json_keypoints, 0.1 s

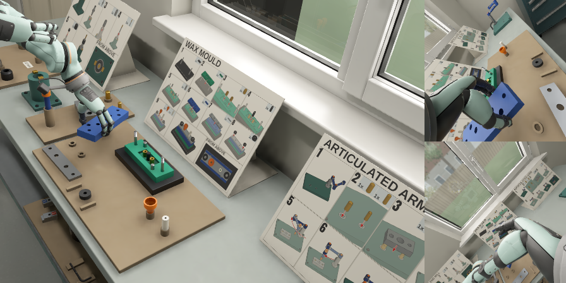R 352 101 501, 20 96 -18, 88 -26 -40, 81, tips 13 -10 103, 18 89 104, 3 90 105. L 464 291 118, 0 5 -100, -76 65 3, 50, tips 13 -8 105, 17 -70 105, 3 -70 105. Camera 419 -736 827, 28 76 -59, 95 -29 9
{"right": {"points": [328.2, -15.1, 522.4, 308.0, 113.4, 521.4, 396.6, 87.7, 481.4], "thumb": [12.6, -10.3, 103.3], "index": [17.8, 89.0, 104.3], "middle": [3.4, 89.6, 105.3]}, "left": {"points": [464.2, 284.8, 237.4, 437.4, 313.0, 118.7, 490.5, 268.0, 116.4], "thumb": [12.9, -7.6, 104.7], "index": [17.0, -69.6, 105.2], "middle": [2.7, -70.1, 105.3]}}

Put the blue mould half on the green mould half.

{"right": {"points": [327.8, -15.0, 522.4, 307.7, 113.5, 521.5, 396.4, 87.8, 481.5]}, "left": {"points": [468.7, 261.7, 246.7, 444.8, 283.3, 127.9, 491.9, 255.0, 126.0], "thumb": [14.7, -45.4, 94.6], "index": [16.8, -44.7, 100.3], "middle": [3.3, -55.5, 101.9]}}
